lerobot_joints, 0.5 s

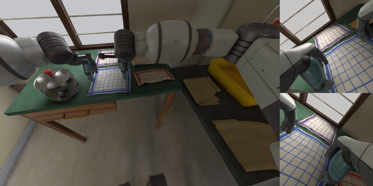R joints 124 36 -91 116 -130 85 -93, 732 -16 843, 0 1 -100, 100 -7 0, 56, tips 21 20 153, 30 96 154, 6 96 155. L joints 128 55 -97 118 56 -66 66, 749 178 845, 0 -2 -100, -100 8 0, 56, tips 21 -20 153, 30 -96 154, 6 -96 154. Torso joints 289. Base. Head -12 52. Camera 249 -15 1232, 61 -12 -78, -20 -98 0
{"right_j1.pos": 123.5, "right_j2.pos": 35.6, "right_j3.pos": -91.4, "right_j4.pos": 116.0, "right_j5.pos": -129.6, "right_j6.pos": 84.9, "right_j7.pos": -92.7, "right_grip.pos": 47, "right_thumb_x.pos": 21.4, "right_thumb_y.pos": 20.1, "right_thumb_z.pos": 153.1, "right_index_x.pos": 29.8, "right_index_y.pos": 96.2, "right_index_z.pos": 154.4, "right_middle_x.pos": 5.8, "right_middle_y.pos": 96.2, "right_middle_z.pos": 154.6, "left_j1.pos": 128.3, "left_j2.pos": 55.4, "left_j3.pos": -96.8, "left_j4.pos": 117.5, "left_j5.pos": 56.0, "left_j6.pos": -66.2, "left_j7.pos": 66.2, "left_grip.pos": 47, "left_thumb_x.pos": 21.5, "left_thumb_y.pos": -19.7, "left_thumb_z.pos": 152.9, "left_index_x.pos": 29.9, "left_index_y.pos": -95.7, "left_index_z.pos": 154.4, "left_middle_x.pos": 5.6, "left_middle_y.pos": -96.1, "left_middle_z.pos": 154.4, "t1.pos": 289.2, "forward.pos": 0.0, "left.pos": 0.0, "turn_left.pos": 0.0, "pan.pos": -11.5, "tilt.pos": 51.6}

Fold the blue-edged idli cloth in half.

{"right_j1.pos": 122.3, "right_j2.pos": 35.7, "right_j3.pos": -92.2, "right_j4.pos": 116.0, "right_j5.pos": -131.2, "right_j6.pos": 84.1, "right_j7.pos": -92.2, "right_grip.pos": 47, "right_thumb_x.pos": 21.5, "right_thumb_y.pos": 19.8, "right_thumb_z.pos": 153.1, "right_index_x.pos": 29.7, "right_index_y.pos": 96.5, "right_index_z.pos": 154.4, "right_middle_x.pos": 5.8, "right_middle_y.pos": 96.2, "right_middle_z.pos": 154.6, "left_j1.pos": 126.5, "left_j2.pos": 55.1, "left_j3.pos": -97.1, "left_j4.pos": 117.3, "left_j5.pos": 54.0, "left_j6.pos": -65.4, "left_j7.pos": 67.0, "left_grip.pos": 47, "left_thumb_x.pos": 21.5, "left_thumb_y.pos": -19.4, "left_thumb_z.pos": 152.9, "left_index_x.pos": 29.8, "left_index_y.pos": -95.8, "left_index_z.pos": 154.4, "left_middle_x.pos": 5.6, "left_middle_y.pos": -96.2, "left_middle_z.pos": 154.4, "t1.pos": 289.2, "forward.pos": 0.0, "left.pos": 0.1, "turn_left.pos": 0.0, "pan.pos": -11.6, "tilt.pos": 51.6}
